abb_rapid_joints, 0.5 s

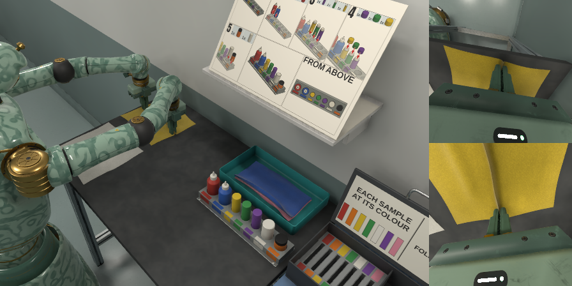R joints 104 11 -92 51 -122 104 -79, 671 -109 14, -1 1 -100, 100 -7 -1, 2. L joints 102 6 -86 42 119 -108 -24, 687 105 14, 1 1 -100, 100 -7 0, 2. Torso joints 178. Base. Camera -1 -1066 962, 52 55 -66, 73 -69 0
T_ROB_R: MoveAbsJ [104.1,11.0,-92.3,50.7,-122.3,104.5,-79.3], vmax, fine, tool0;
T_ROB_R: g_MoveTo 2.4;
T_ROB_L: MoveAbsJ [102.0,6.3,-86.3,41.7,118.6,-107.6,-24.2], vmax, fine, tool0;
T_ROB_L: g_MoveTo 2.3;
Set_torso [177.6];
Set_base [0.0,0.0,0.0];

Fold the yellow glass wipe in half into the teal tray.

T_ROB_R: MoveAbsJ [105.4,12.4,-92.1,54.0,-122.6,104.5,-77.4], vmax, fine, tool0;
T_ROB_R: g_MoveTo 0.4;
T_ROB_L: MoveAbsJ [102.9,8.5,-86.3,46.5,118.4,-107.5,-21.8], vmax, fine, tool0;
T_ROB_L: g_MoveTo 0.0;
Set_base [0.0,0.1,0.0];
